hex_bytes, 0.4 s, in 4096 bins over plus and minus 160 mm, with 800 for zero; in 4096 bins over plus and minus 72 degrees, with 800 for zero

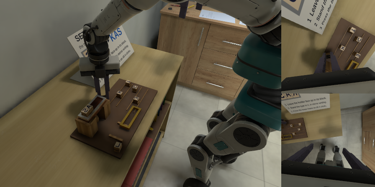R 219 248 776, 0 100 0, 64 0 77, 128. L -118 502 520, 0 100 0, 98 0 19, 18. Base. Camera 545, 4 68 73, 100 -5 0

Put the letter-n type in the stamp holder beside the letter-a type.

8008008008008008000006CE78D48E7F78088F7E7C800800800
